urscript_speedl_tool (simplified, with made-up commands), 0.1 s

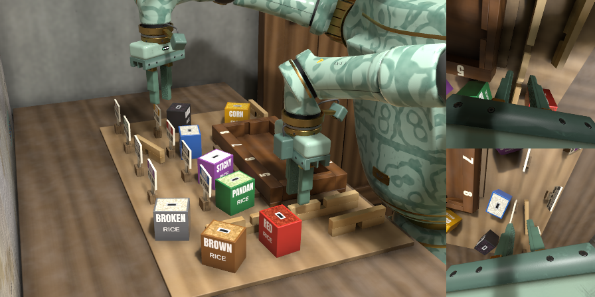R -136 384 1092, 1 100 0, -65 0 -76, 24. L 127 475 836, -1 100 0, 38 0 -93, 28. Base. Camera 541, 0 42 91, 100 1 0

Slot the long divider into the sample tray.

right: speedl(in_tool([-0.044, 0.062, 0.096, 0.01, -0.08, 0.51]), a=5)
right: rq_move(200)
left: speedl(in_tool([0.000, 0.000, 0.000, 0.00, 0.00, 0.00]), a=5)
left: rq_move(189)
set_base([0.000, 0.000, 0.00])
